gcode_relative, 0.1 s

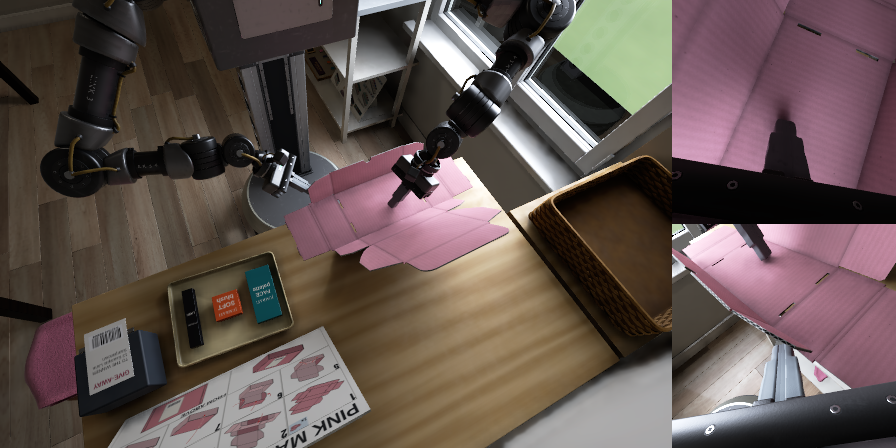R 383 -62 28, 46 67 -58, 82 -57 0, 0. L 501 130 18, 10 -49 -87, -98 -19 -1, 0. Base. Camera 796 -209 720, -38 22 -90, 42 91 4

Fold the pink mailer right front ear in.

T1 G91 G1 X12.6 Y5.2 Z4.2 A-0.8 B0.6 C2.2 S0.2
